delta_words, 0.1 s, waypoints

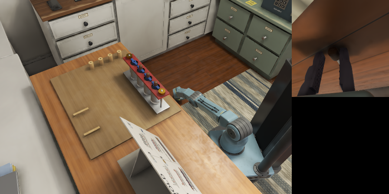R 243 1685 1371, -4 96 28, -99 0 -12, 26. Camera 1703, -1 76 65, 100 2 0

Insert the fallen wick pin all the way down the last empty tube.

R right 1 down 4 tipaway 1
